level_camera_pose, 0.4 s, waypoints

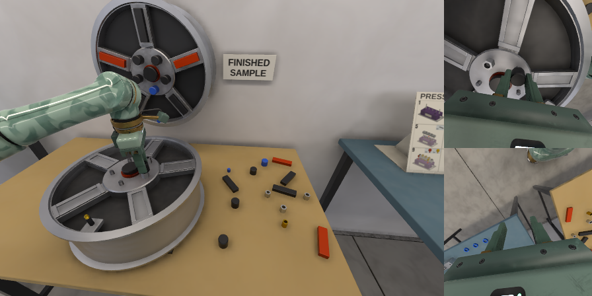R 494 244 17, 0 100 1, -93 0 36, 50. L -232 321 382, 0 100 0, 28 0 -96, 29. Base. Head 21 34. Camera 526, 0 56 83, 100 0 0
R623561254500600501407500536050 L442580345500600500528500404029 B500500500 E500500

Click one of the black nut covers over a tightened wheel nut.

L442583345500600500528500404019
